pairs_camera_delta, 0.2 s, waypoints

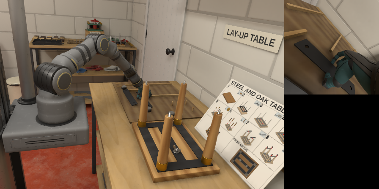R 11 32 1335, -9 91 40, 96 -2 27, 19, tips 14 16 91, 17 59 92, 5 37 54. Base. Camera 571, 9 -91 -40

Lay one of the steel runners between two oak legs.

position x=+3 y=-16 z=-6 rotation rx=+0.1 ry=-0.2 rz=-0.2 grip=-15 thumb thumb_x=+1 thumb_y=+18 thumb_z=-7 index index_x=+0 index_y=-18 index_z=-9 middle middle_x=+0 middle_y=+0 middle_z=-2 | base forward=+0 left=+0 turn_left=+0.0
